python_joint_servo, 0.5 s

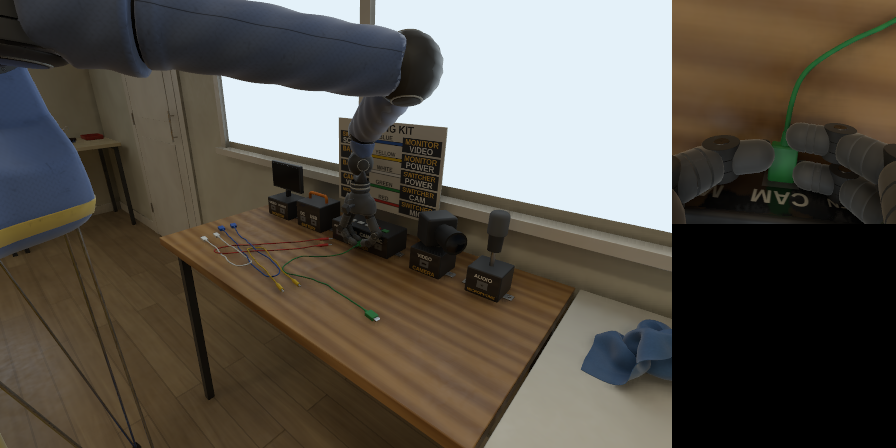R joints 80 53 -103 88 -71 -5 51, 759 -461 34, -3 -1 -100, 28 96 -2, 10, tips 0 -19 158, 15 11 161, -15 18 160. Torso joints 821. Base. Camera -229 -840 540, 84 39 -38, 42 -91 -1
arm.servo_j([1.394, 0.927, -1.796, 1.530, -1.232, -0.092, 0.889])
arm.gripper.move(0.010)
arm.move_thumb(0.000, -0.019, 0.158)
arm.move_index(0.015, 0.011, 0.161)
arm.move_middle(-0.015, 0.018, 0.160)
torso.move(0.821)
base.move(0.000, 0.000, 0.000)

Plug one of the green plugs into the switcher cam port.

arm.servo_j([1.394, 0.927, -1.796, 1.528, -1.232, -0.089, 0.888])
arm.gripper.move(0.030)
arm.move_thumb(0.000, -0.027, 0.159)
arm.move_index(0.015, 0.025, 0.160)
arm.move_middle(-0.015, 0.027, 0.160)
